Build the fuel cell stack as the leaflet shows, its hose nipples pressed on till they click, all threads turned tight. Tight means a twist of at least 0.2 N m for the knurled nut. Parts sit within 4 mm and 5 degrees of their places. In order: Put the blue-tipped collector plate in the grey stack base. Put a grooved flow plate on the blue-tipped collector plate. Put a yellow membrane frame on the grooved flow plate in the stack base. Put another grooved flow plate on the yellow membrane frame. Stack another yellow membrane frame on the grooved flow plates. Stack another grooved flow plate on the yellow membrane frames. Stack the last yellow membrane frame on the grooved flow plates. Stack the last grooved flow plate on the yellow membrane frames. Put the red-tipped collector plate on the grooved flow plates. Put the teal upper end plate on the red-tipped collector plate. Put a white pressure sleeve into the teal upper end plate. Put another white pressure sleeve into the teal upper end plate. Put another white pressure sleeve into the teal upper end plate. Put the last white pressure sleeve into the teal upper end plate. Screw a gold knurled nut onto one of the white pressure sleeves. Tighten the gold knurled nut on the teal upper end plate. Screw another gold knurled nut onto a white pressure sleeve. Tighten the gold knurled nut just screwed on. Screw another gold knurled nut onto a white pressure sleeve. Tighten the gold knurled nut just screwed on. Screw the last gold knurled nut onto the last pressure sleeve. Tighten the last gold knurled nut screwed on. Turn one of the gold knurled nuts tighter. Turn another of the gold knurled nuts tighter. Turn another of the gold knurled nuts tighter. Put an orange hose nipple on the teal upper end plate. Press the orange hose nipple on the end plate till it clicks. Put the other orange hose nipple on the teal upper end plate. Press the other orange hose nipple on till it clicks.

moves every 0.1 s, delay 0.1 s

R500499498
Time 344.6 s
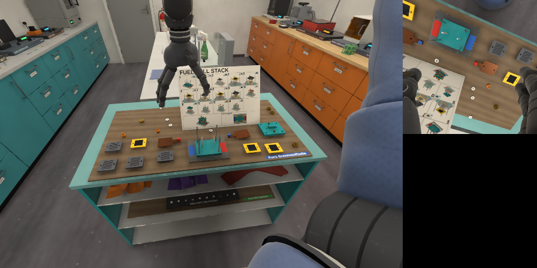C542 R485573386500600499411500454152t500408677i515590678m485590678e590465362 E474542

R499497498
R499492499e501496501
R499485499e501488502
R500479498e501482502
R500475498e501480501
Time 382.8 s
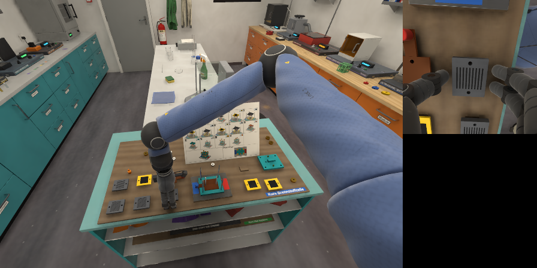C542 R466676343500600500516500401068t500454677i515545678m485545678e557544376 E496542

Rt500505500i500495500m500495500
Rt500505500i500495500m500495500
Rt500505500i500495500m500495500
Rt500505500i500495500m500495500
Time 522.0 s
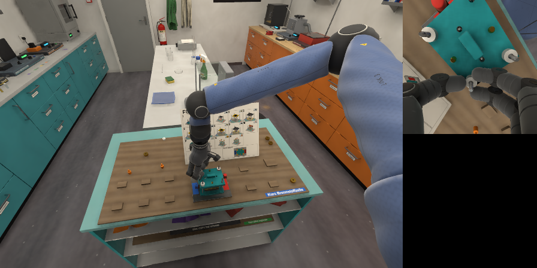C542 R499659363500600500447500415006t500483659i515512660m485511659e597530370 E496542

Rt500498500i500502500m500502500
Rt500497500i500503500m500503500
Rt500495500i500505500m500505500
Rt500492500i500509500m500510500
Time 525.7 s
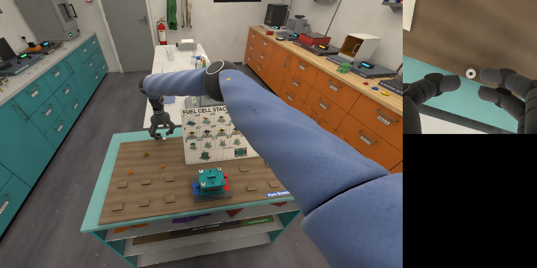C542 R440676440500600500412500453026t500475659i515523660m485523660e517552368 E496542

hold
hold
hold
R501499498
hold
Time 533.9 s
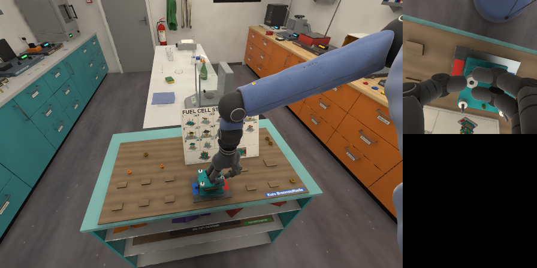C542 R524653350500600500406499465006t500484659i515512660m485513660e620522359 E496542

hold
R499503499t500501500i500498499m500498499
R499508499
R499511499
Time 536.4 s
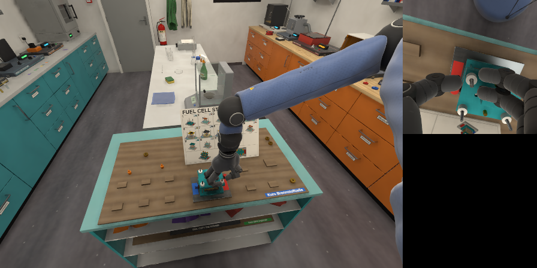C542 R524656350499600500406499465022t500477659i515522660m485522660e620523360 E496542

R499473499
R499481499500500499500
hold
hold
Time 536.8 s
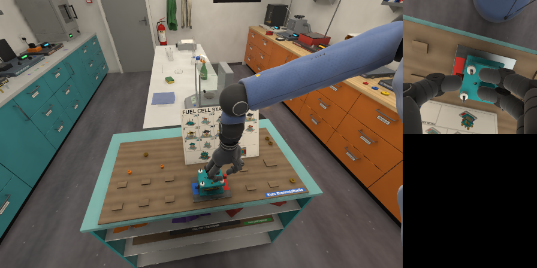C542 R524646351500600500406500465022t500477659i515522660m485522660e622517358 E496542

hold
hold
Rt500497503i500503503m500502503
Rt500485512i500517513m500517513
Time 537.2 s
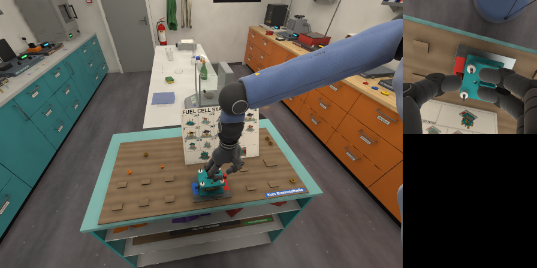C542 R524646351500600500406500465022t500477659i515522660m485522660e621516358 E496542

Rt500458520i500542520m500542520
Rt500444516i500556515m500556515
Rt500452506i500549505m500549505
Rt500473498i500529498
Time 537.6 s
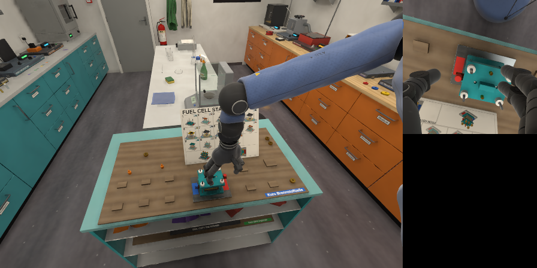C542 R524646351500600500406500465118t500429681i515570681m485570681e621516358 E496542

Rt500486496i500513497m500513497
hold
hold
hold
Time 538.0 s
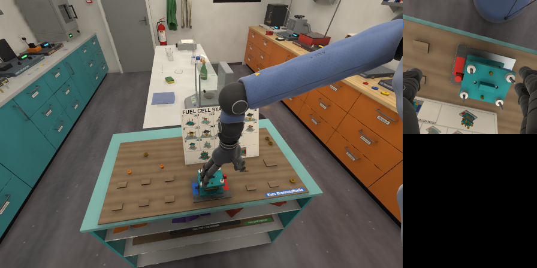C542 R524646351500600500406500465152t500409677i515590678m485590678e621516358 E496542

R499495499t500512500i500492500m500492500e504495497
R499491499500499500500t500513500i500488500m500488500
R503489499500497500500t500512500i500489500m500488500
R509489501500495500500t500508500i500490500m500489500
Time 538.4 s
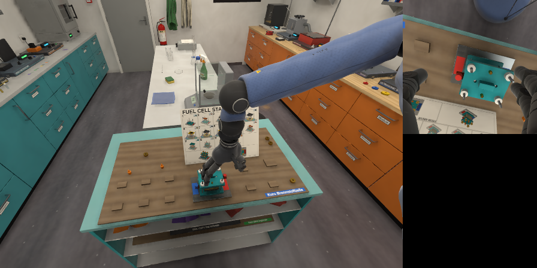C542 R524643350500600500407500464138t500420677i515580679m485580678e621514357 E496542

R518494502500491500500t500506500i500489500m500489500
R524499503500488500500t500505500i500489500m500489500
R526503503500485499500t500505500i500489500m500489500
R526505504500482499500t500506500i500489500m500489500e525505485
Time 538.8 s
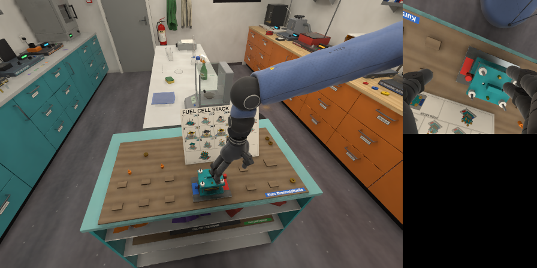C542 R532642352499600500413499451117t500428677i515567678m485567678e630514352 E496542

R526507504500481499500t500507500i500489500m500489500e526505484
R526507504501481500500t500508500i500489500m500489500e527507482
R526507503501482500500t500509500i500489500m500488500
R526506503500482499500t500509500i500489500m500488500
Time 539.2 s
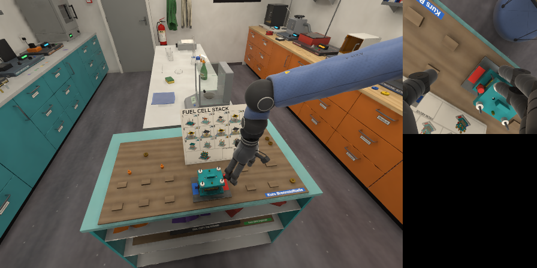C542 R543646354499600500430500429096t500436677i515554678m485554678e640516346 E496542

R526507503500481499500t500509500i500488500m500488500
R526507503500481499500t500509500i500488500m500488500
R526507503500482499500t500509500i500488500m500488500
R526506504501482499500t500511500i500487500m500488500e523507480
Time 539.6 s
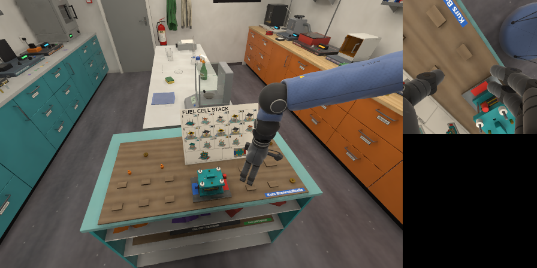C542 R555649356500600500452499412070t500447677i515541679m485539678e650520339 E496542

R526507504501481500500t500512500i500487500m500488500e522506479
R526506503500481500500t500512500i500494500m500494500
R526506503500482499500t500513500i500495500m500496500
R526507503500482499500t500513500m500498500
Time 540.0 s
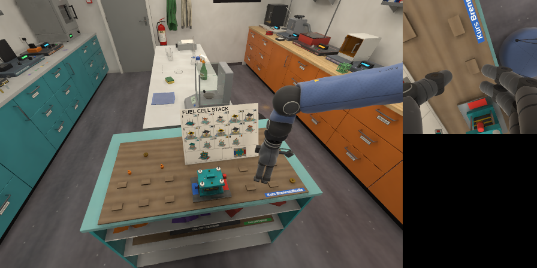C542 R566652359499600500478500403045t500461677i515528679m485528678e659522331 E496542

R526507504500481499500t500502499i500496499m500496499
R526507504500481500500t500503500i500499500m500499500
R525507503501481500500t500503500e516507480
R526507503501482499500e517507480
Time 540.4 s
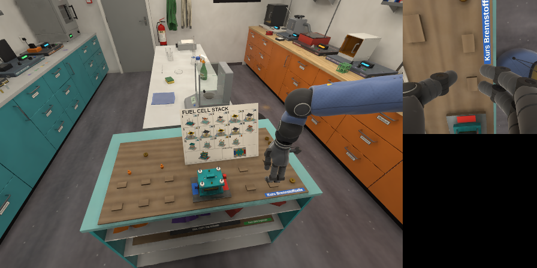C542 R577656361499600499505499400034t500469677i515526678m485525678e667526323 E496542

R526506503500482499500e517513480
R526507503500481499500e519521478
R526507504500481500500
R526506503500481500500
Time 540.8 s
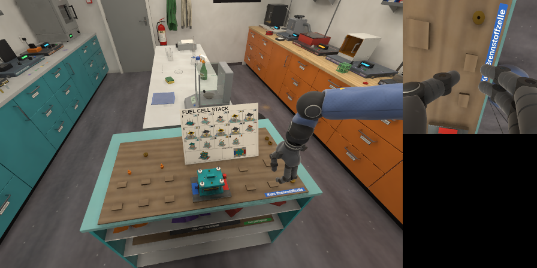C542 R589659363500600500532500405031t500472677i515526678m485526678e674530315 E496542

R526507503500481499500
R526507503501481499500
R525507504501482499500
R525508503500482499500
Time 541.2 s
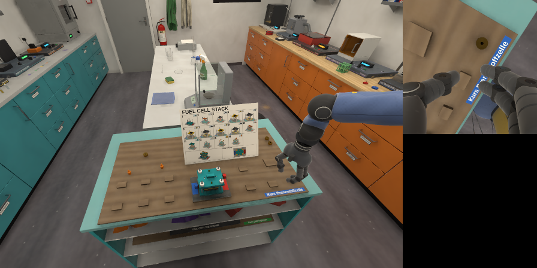C542 R600663365499600500557500418031t500472677i515526678m485526678e679534308 E496542

R524509503500484499500e512516482
R522509503500486500500
R516510502500489500500
R510509502501493499500
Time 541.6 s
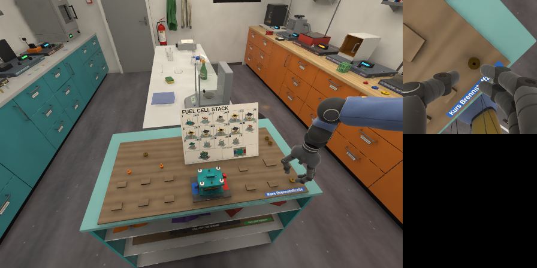C542 R610667367499600499574500433031t500472677i515526678m485526678e683539301 E496542

R504508500501496499500
R500505499
R499502498
hold
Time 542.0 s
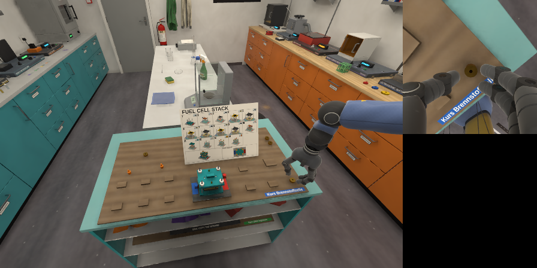C542 R612671368500600500578500437031t500472677i515526678m485526678e684541301 E496542

hold
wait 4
R499497499
hold
hold
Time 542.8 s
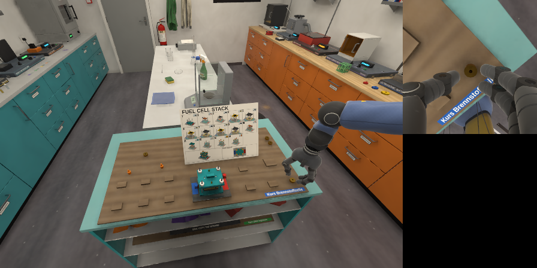C542 R612671368500600500577500437031t500472677i515526678m485526678e684541300 E496542

R499499499
hold
R499503500
R499508500
R499511500
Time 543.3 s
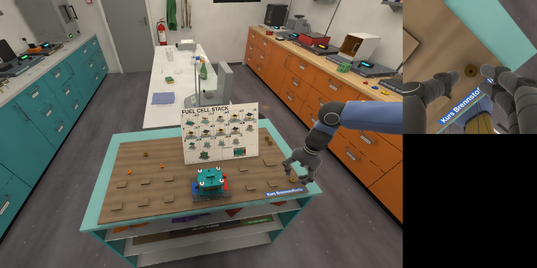C542 R612671368500600500577500437031t500472677i515526678m485526678e684541301 E496542

R499512499
R499510498e501513499
R499507498e501513499
R499503499e501507499
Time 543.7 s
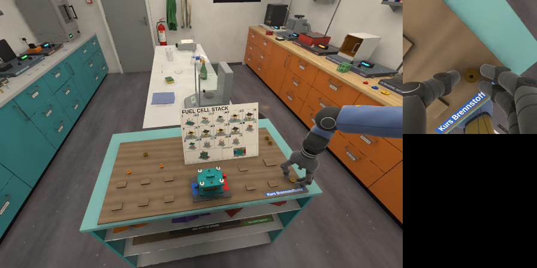C542 R612676368500600500577500437031t500472677i515526678m485526678e683543302 E496542

Re500501500
hold
hold
Rt500505500i500495500m500495500
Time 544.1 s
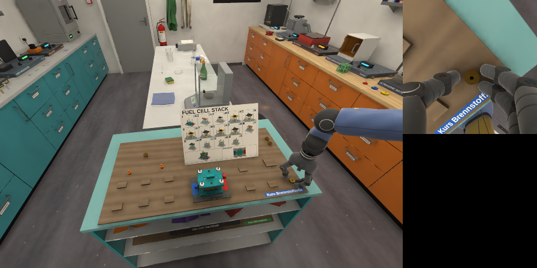C542 R612678368500600500577500437031t500473677i515526678m485526678e683546302 E496542

Rt500506500i500494500
R500498498i500494500m500494500
Rt500506500i500494500m500494500
Rt500506500i500494500m500494500
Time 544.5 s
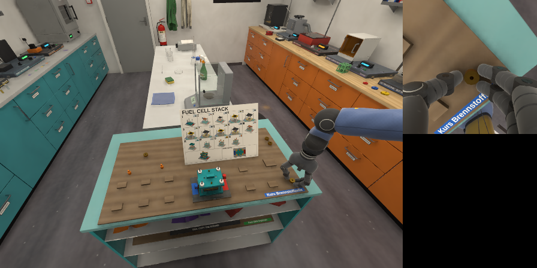C542 R612678368500600500577500437021t500478677i515521679m485522678e683546302 E496542

Rt500506500i500494500m500494500
Rt500502499i500498499m500499499
Rt500504498i500496498m500497498
Rt500507496i500494497m500495497
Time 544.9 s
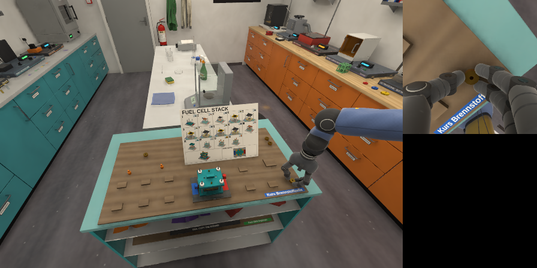C542 R612678368500600500577500437015t500480678i515518679m485518679e683546302 E496542

Rt500509496i500493497m500493498
hold
hold
R498494499m500494498
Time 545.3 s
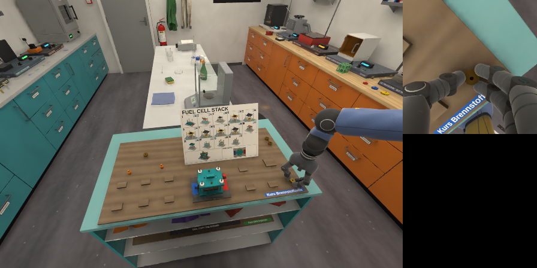C542 R612678368500600500577500437013t500481676i515517678m485517678e683546302 E496542

R496489499
R488483499500496500500
R478480499500490500500
R465479499500483499500
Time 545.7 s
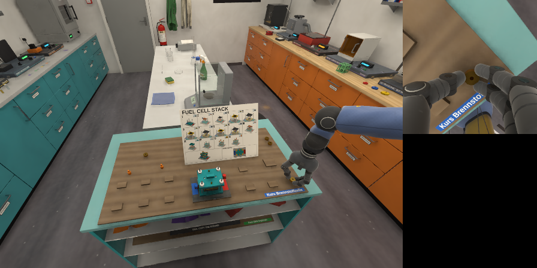C542 R610675368500600500579500438013t500481676i515517678m485517678e683545302 E496542

R456480499500478499500
R449480499500473499500e479487534
R447480499499469499500e473484539
R446479499500467499500e472484538
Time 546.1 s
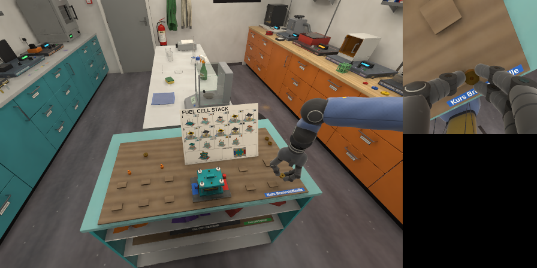C542 R593667367501600501594499465013t500481676i515517678m485517678e676540313 E496542

R446480498500466499500e472486536
R445480498500466500500e469486536
R445481499500466500500e465486536
R445480499500467500500
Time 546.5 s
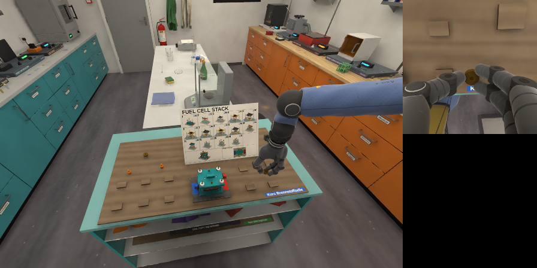C542 R571659366502600502599498514013t500481676i515517678m485517678e662533330 E496542

R446480498500467500500
R446479499501467500500
R447480498501466500500e461484528
R448481498501466500500e462483525
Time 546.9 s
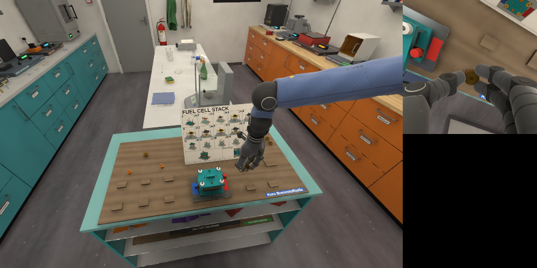C542 R549650366501600503581497559013t500481676i515517678m485517678e646526344 E496542

R451483499500467500500e464486522
R459488498500471500500e470492517
R467492499501476500500e478495513
R480499499501481501500e488501507
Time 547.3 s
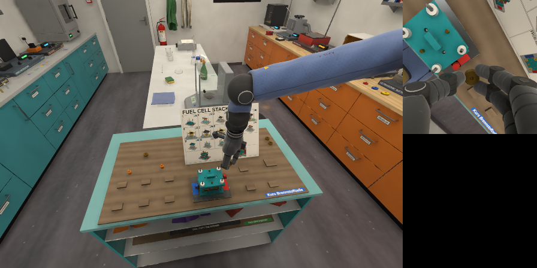C542 R529644365500600504544496590013t500481676i515517678m485517678e629519354 E496542

R490503499500486501500
R497504498
hold
R499499499500500500500
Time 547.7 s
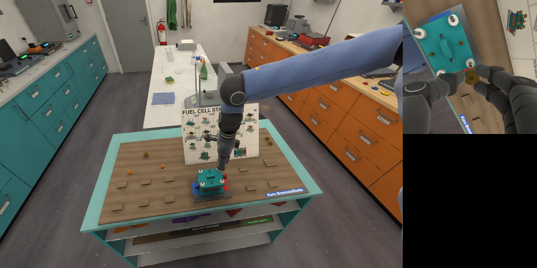C542 R523645365498600504525496597013t500481676i515517678m485517678e624520357 E496542

hold
hold
R497499500
R494499500
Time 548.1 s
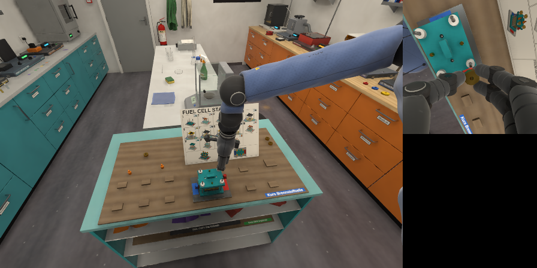C542 R523645365498600504525496597013t500481676i515517678m485517678e624520357 E496542

R493499500
R493499500
R494500500
R495501499
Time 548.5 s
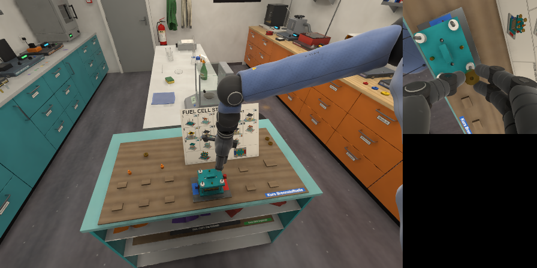C542 R521646365498600504525496597013t500481676i515517678m485517678e622520358 E496542

R496501499
R497502499
R498504499
R499505499
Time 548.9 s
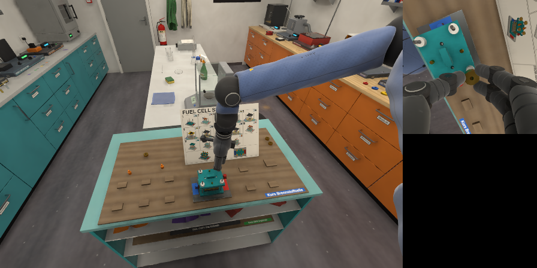C542 R520647366498600504525496597013t500481676i515517678m485517678e621521359 E496542

R499504499
R499498499
hold
hold
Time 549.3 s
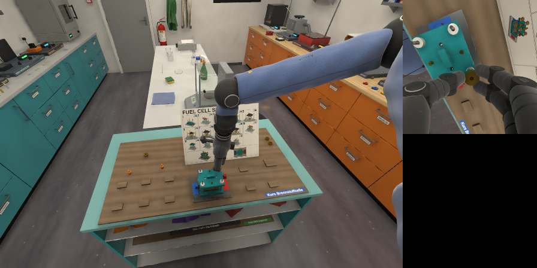C542 R520648366498600504525496597013t500482676i515517678m485517678e620522359 E496542

hold
hold
hold
R503495498
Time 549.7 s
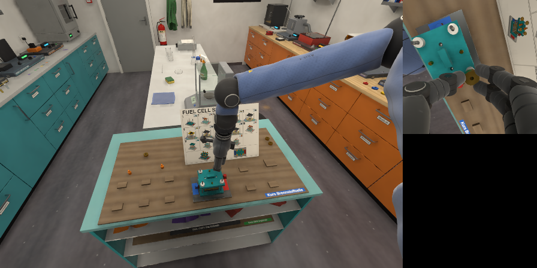C542 R520648366498600504525496597013t500482676i515517678m485517678e621522359 E496542

R506492497
R508492497
R507496497
R504498498
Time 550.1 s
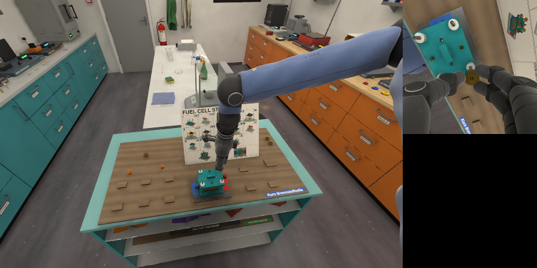C542 R522646365498600504525496597013t500482676i515517678m485517678e623521358 E496542

hold
hold
hold
R498499499
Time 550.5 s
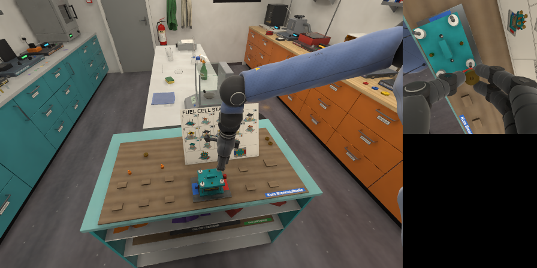C542 R523646365498600504525496597013t500482676i515517678m485517678e624521357 E496542

R496499499
R494499500t500507498m500493497
R493499500
R493500500
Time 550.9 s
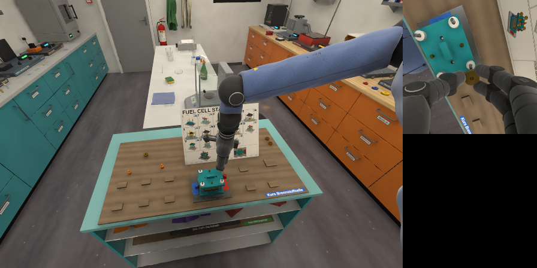C542 R522646365498600504525496597013t500481676i515517678m485517678e623521358 E496542

R494500500
R495501500
R497502499
R498503499
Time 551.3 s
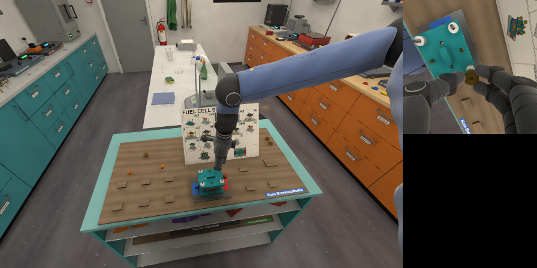C542 R520646366498600504525497597013t500481677i515517678m485516677e621521359 E496542

R499504499
R499504499
R499505498
R499505499
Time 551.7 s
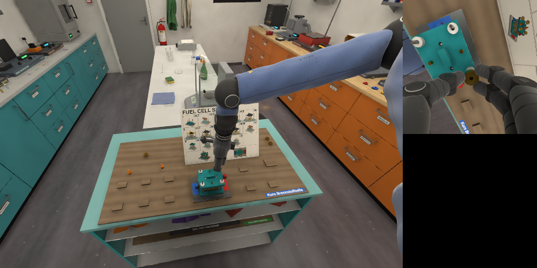C542 R520648366498600504525496597013t500481677i515517678m485516677e621523359 E496542

R499505499
R499504499
R499504499
R499504499
